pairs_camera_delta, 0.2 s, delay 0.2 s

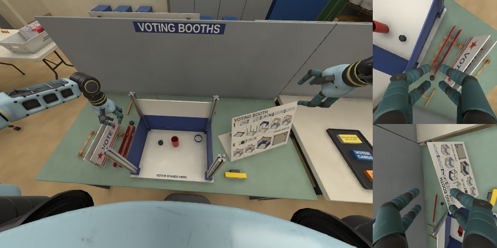R 425 -112 436, 11 4 99, -6 100 -4, 56, tips 19 -37 131, 19 36 131, -19 36 131, -19 -36 131. L -356 -18 622, 0 57 82, -92 33 -22, 16, tips 19 16 131, 19 -16 131, -19 -16 131, -19 16 131. Base. Camera 779, 0 -56 -83

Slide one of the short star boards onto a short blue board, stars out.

R: grip=+1 thumb thumb_x=+0 thumb_y=-1 thumb_z=+0 index index_x=+0 index_y=+0 index_z=+0 middle middle_x=+0 middle_y=+0 middle_z=+0 ring ring_x=+0 ring_y=-1 ring_z=+0 | L: position x=-112 y=+48 z=+46 rotation rx=+0.5 ry=+10.8 rz=+16.4 thumb thumb_x=+0 thumb_y=-1 thumb_z=+0 index index_x=+0 index_y=+0 index_z=+0 middle middle_x=+0 middle_y=+0 middle_z=+0 ring ring_x=+0 ring_y=+0 ring_z=+0 | base forward=+0 left=+0 turn_left=+0.0
